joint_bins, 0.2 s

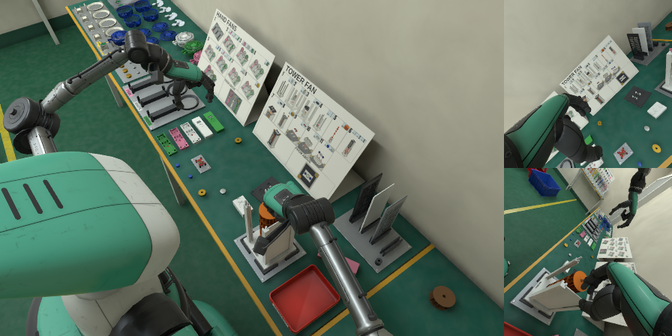R joints 116 58 -97 126 104 -50 -18, 405 -47 266, 21 3 -98, 13 99 5, 16, tips 15 32 124, 24 63 126, 6 62 126, -10 40 63, -21 40 57. L joints 96 89 -64 113 95 -76 8, 453 358 335, 0 0 -100, -95 31 0, 66, tips 15 -6 124, 24 -87 125, 6 -87 125, -10 -40 66, -21 -39 60. Torso joints 245. Base. Camera 102 -333 985, 38 48 -79, 76 -65 -4

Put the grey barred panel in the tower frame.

127 126 133 101 145 116 102 54 128 128 128 128 128 128 128 128 128 128 128 129 128 128 129 128 128 128 128 128 128 128 174 128 128 128 128 128 128 128 128 128 128 128 128 128 128 128 128 128 128 128
